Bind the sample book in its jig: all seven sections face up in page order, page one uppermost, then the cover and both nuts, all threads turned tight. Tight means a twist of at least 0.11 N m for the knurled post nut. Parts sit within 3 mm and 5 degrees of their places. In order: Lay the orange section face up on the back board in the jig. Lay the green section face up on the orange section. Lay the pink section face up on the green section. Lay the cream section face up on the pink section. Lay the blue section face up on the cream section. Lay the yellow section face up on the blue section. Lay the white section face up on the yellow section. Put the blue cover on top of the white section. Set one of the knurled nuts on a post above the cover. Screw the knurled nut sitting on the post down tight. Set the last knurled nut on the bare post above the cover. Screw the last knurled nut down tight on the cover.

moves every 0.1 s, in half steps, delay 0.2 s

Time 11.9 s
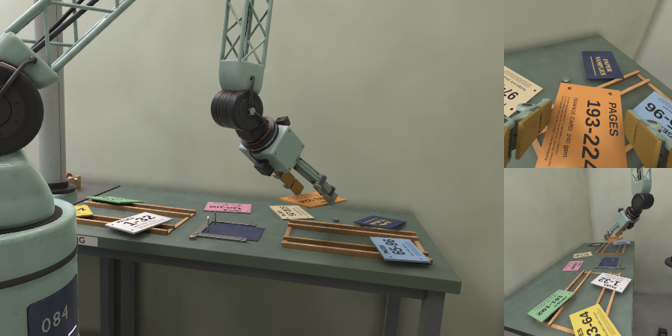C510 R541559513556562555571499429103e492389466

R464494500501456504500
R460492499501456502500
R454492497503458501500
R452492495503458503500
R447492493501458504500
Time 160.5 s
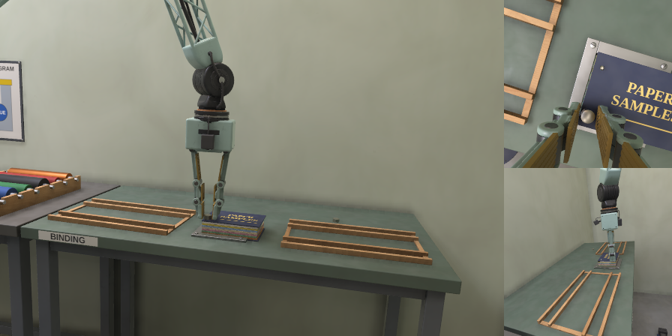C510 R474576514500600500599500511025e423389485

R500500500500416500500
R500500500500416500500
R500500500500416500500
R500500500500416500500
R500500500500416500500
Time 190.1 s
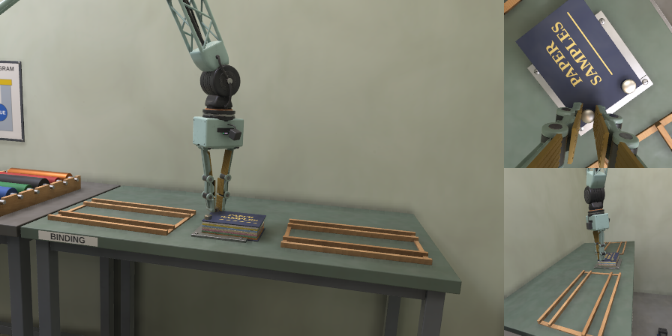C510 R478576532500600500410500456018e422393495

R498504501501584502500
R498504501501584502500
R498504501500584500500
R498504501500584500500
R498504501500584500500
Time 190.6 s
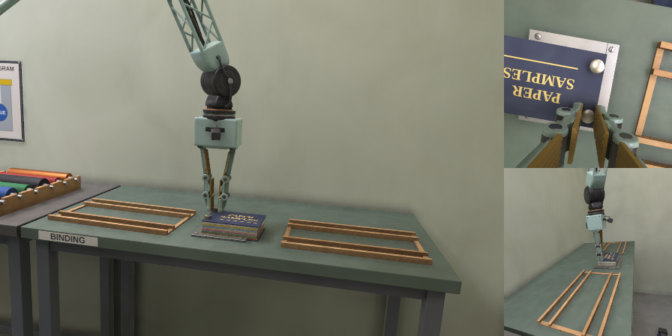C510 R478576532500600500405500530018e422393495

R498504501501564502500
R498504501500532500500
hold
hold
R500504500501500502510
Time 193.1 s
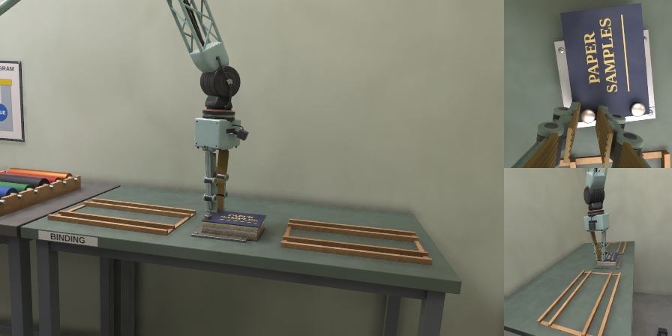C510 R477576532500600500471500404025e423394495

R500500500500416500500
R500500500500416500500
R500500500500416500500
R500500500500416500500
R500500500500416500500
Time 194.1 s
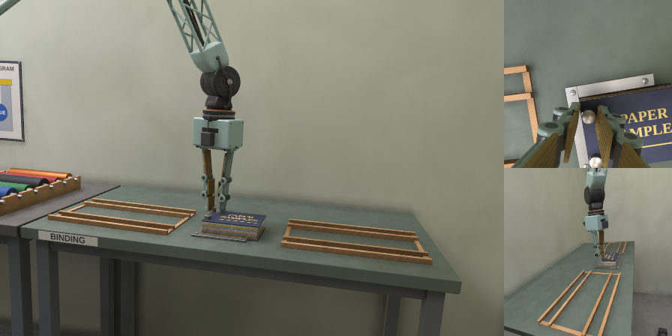C510 R477576532500600500594500467025e423394495

R500500500500416500500
R500500500500416500500
R500500500500416500500
R500500500500416500500
R500500500500416500500
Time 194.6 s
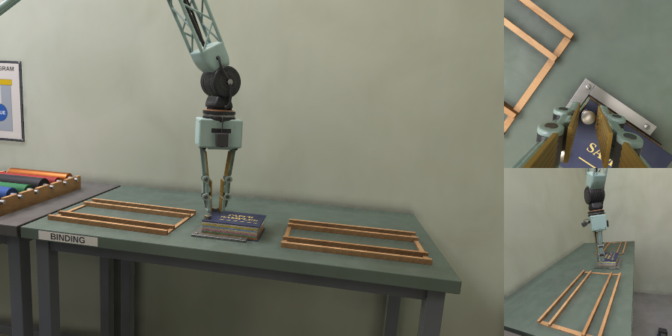C510 R477576532500600500591500542025e423394495

R500500500500416500500
R500500500500416500500
R500500500500416500500
R500500500500416500500
R500500500500416500500
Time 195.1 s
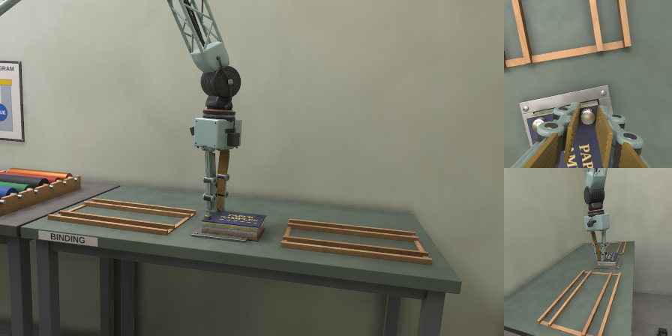C510 R477576532500600500536500593025e423394495

R500500500500416500500
R500500500500418500500
R500500500500442500500
hold
hold
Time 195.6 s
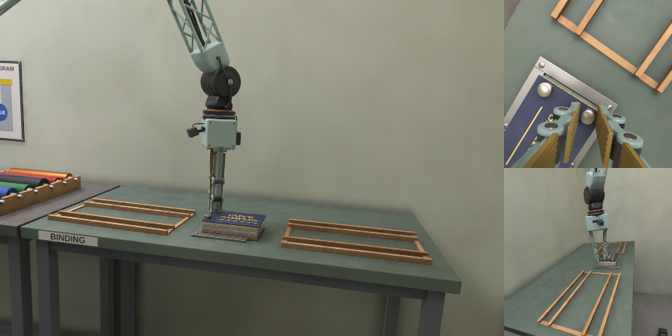C510 R477576532500600500468500595025e423394495

hold
R500500500502500499487
hold
R499500498500500500500
R500500500
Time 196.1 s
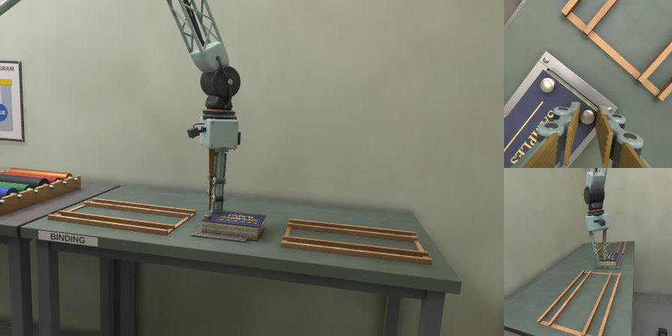C510 R477576532500600500466500594019e423393495

hold
hold
R500500500500514500490
R500500500500544500500
R500500500500572500500
R500500500500584500500
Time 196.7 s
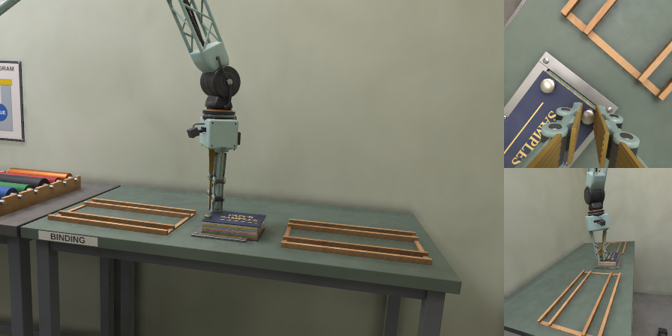C510 R477576532500600500473500596018e423394495

R500500500500584500500
R500500500500584500500
R500500500500584500500
R500500500500584500500
R500500500500584500500
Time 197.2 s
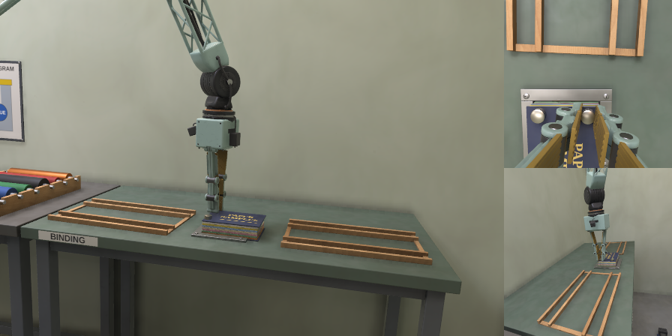C510 R477576532500600500546500589018e423394495

R500500500500584500500
R499500498500584500500
R499500498500584500500
R500500500500584500500
R500500500500584500500
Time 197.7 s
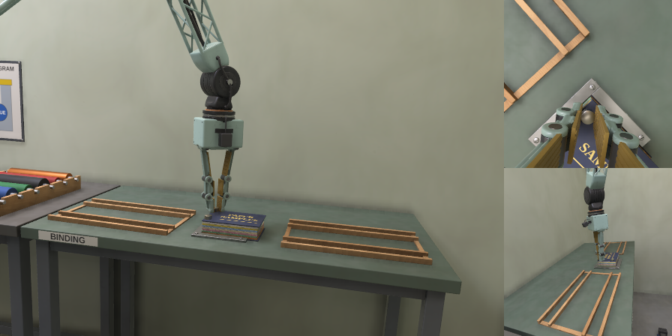C510 R477576532500600500595500532018e423394495

R500500500500584500500
R500500500500584500500
R500500500500584500500
R500500500500584500500
R500500500500584500500
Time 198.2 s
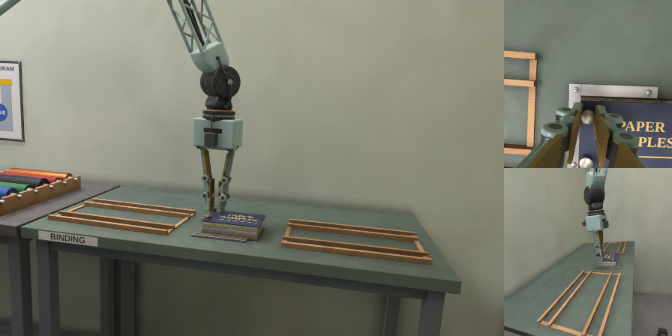C510 R477576532500600500591500458018e423394495

R500500500500584500500
R500500500500584500500
R500500500500584500500
R498500501500584500500
R498500501500584500500
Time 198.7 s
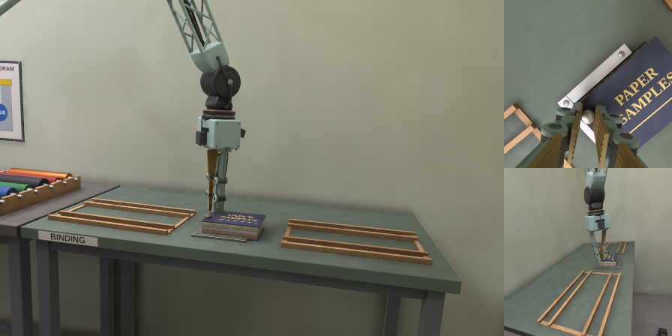C510 R478576532500600500536500407018e423394495

R498500501500584500500
R500500500500584500500
R500500500500584500500
R498500501500584500500
R499498503500584500500
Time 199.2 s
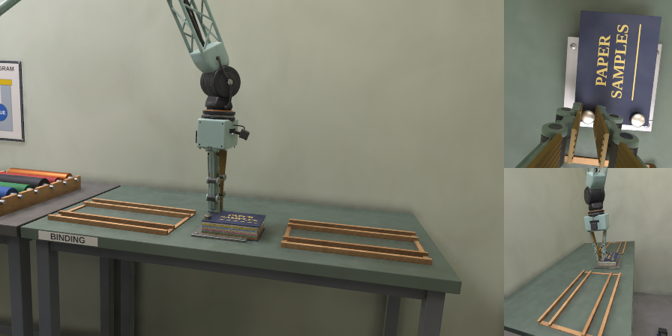C510 R478576532500600500461500408018e423394495

R499498503500584500500
R501498502500584500500
R500498500500584500500
R500498500502584499500
R500498500502584499500
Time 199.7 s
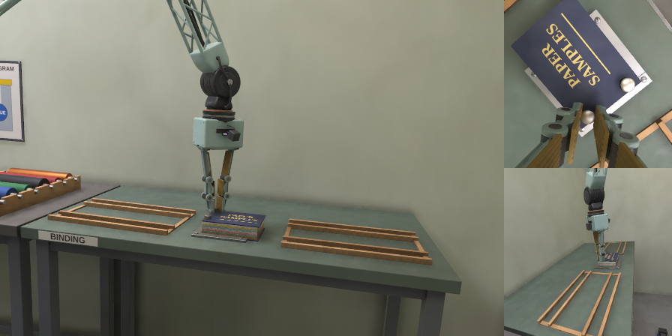C510 R478576532500600500408500461018e423394495

R500498500500584500500
R500500500500586500500
R500500500500584500500
R500498500500584500500
R500498500500566500500
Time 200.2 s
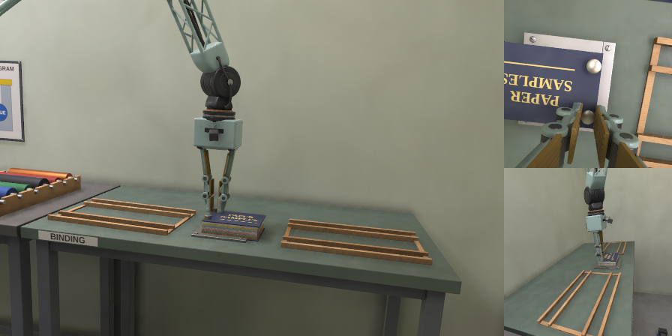C510 R477576532500600500407500536018e423394495

R500498500500534500500
hold
hold
hold
hold
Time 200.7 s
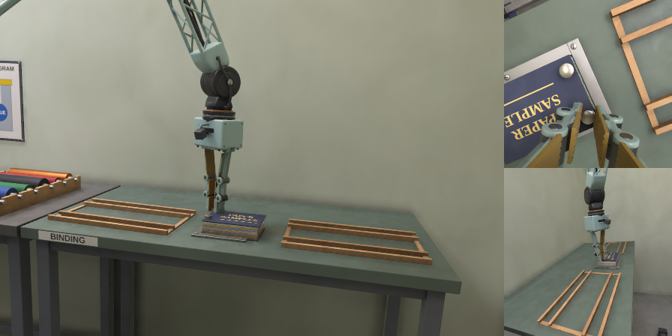C510 R477576532500600500427500568018e423394495

hold
hold
R500496500
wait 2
R500498500
R500498500500500500510
R500498500500500500506
hold
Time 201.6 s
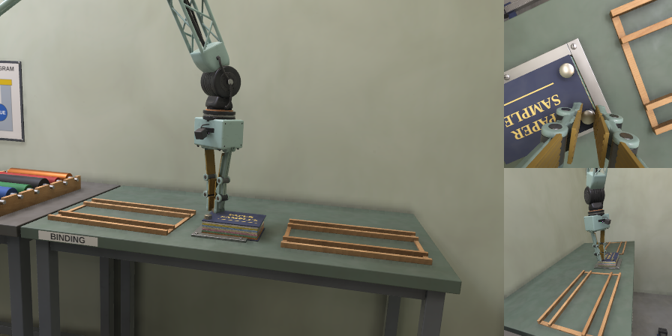C510 R477576532500600500427500568019e423394495

hold
R500500500500482500500
R500500500500448500500
R500500500500424500500
R500502500500416500500
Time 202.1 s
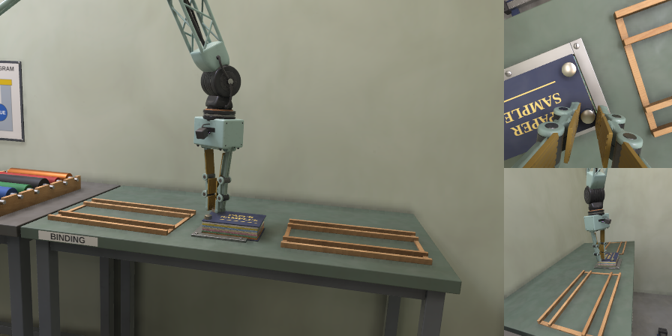C510 R477576532500600500417500555025e423393495

R500500500500416500500
R500500500500416500500
R500500500500416500500
R500500500500416500500
R500500500500416500500
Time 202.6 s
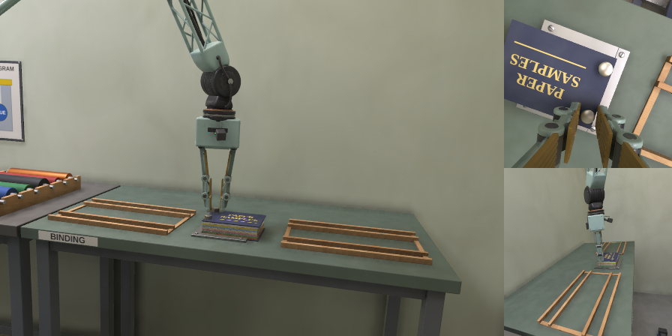C510 R478576532500600500402500482025e423394495

R500500500500416500500
R500500500500416500500
R500500500500416500500
R500500500500416500500
R500500500500416500500
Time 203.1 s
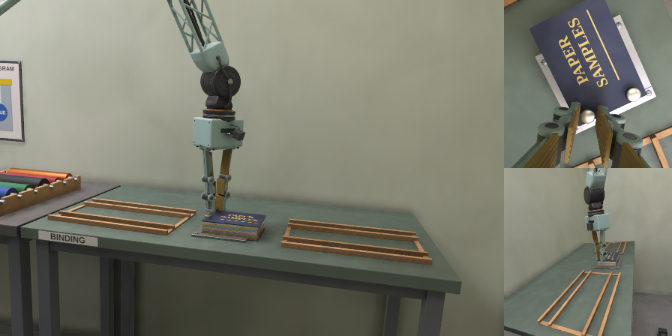C510 R477576532500600500442500419024e423393495

R500500500500416500500
R500500500500416500500
R500500500500416500500
R500500500500416500500
R500500500500416500500
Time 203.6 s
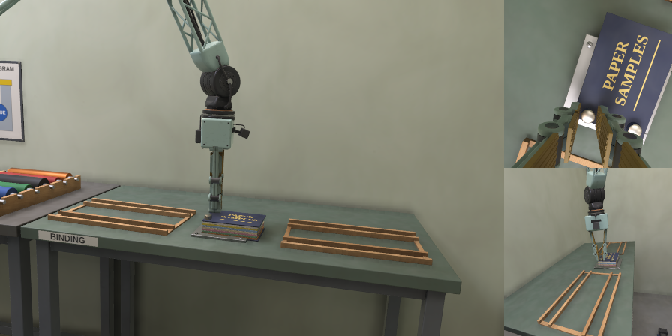C510 R478576532500600500515500401024e423393495

R500500500500416500500
R500500500500416500500
R500500500500416500500
R500500500500416500500
R500500500500416500500
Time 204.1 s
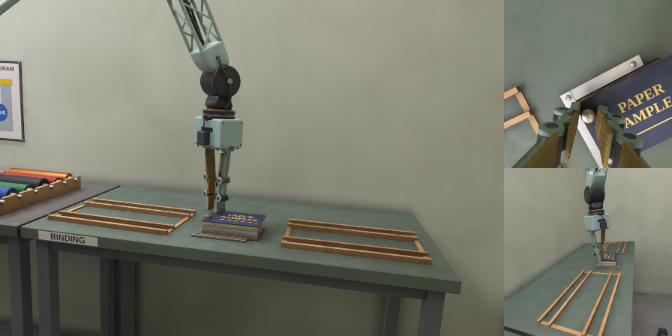C510 R477576532500600500579500439024e423393495

R500500500500416500500
R500500500500416500500
R500500500500416500500
R500500500500416500500
R500500500500416500500
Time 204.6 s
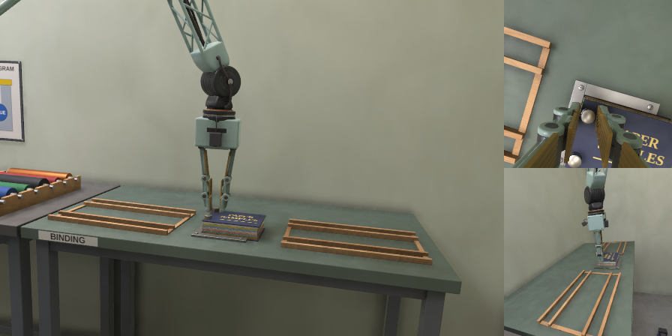C510 R477576532500600500599500511024e423393495

R500500500500416500500
R500500500500416500500
R500500500500416500500
R500500500500416500500
R500500500500416500500
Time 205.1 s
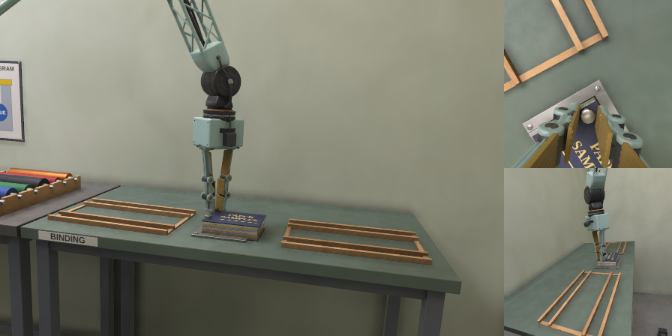C510 R477576532500600500564500577024e423394495

R500500500500416500500
R500500500500416500500
R500500500500416500500
R500500500500416500500
R500500500500440500500
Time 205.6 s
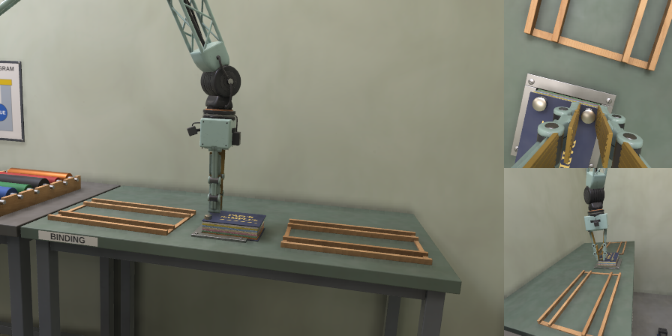C510 R477576532500600500493500600025e423394495

R500500500502474499500
hold
hold
hold
hold
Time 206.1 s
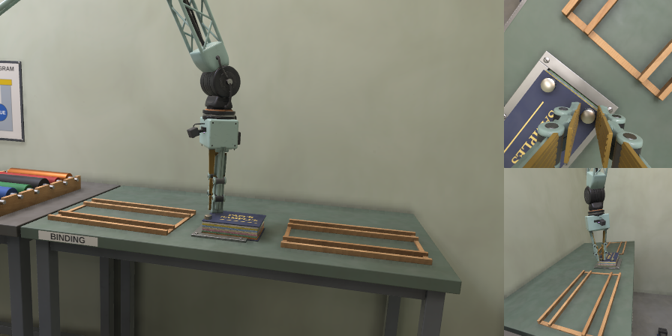C510 R477576532500600500466500594025e423393495

hold
R500502500
hold
hold
hold
R500500500500500500488
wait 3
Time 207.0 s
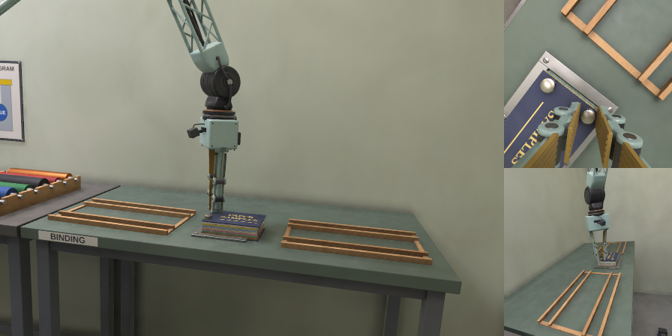C510 R477576532500600500466500594023e423394495

hold
hold
R500500500500510500500
R500500500500540500490
R500500500500568500500
R500500500500582500500
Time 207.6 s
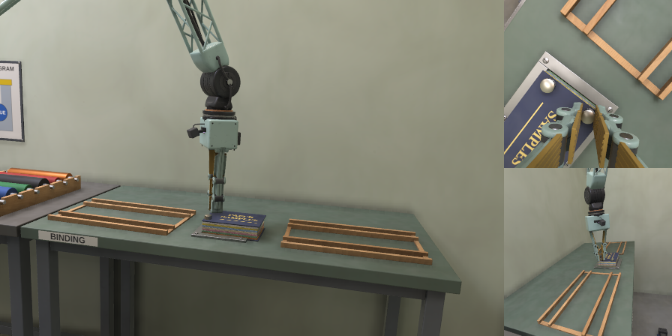C510 R477576532500600500472500596018e423394495

R500500500500584500500
R500500500500584500500
R500500500500584500500
R500500500500584500500
R500500500500584500500
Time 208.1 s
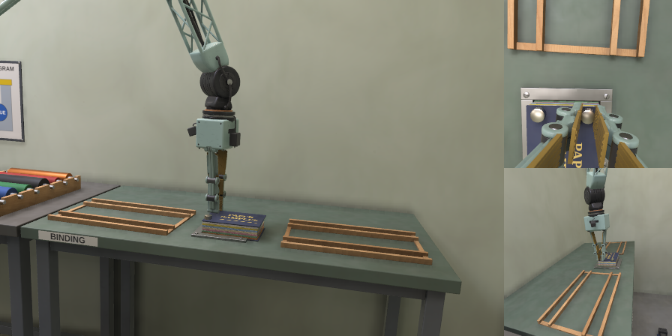C510 R477576532500600500544500590018e423394495

R500500500500584500500
R500500500500584500500
R500500500500584500500
R500500500500584500500
R500498500500584500500
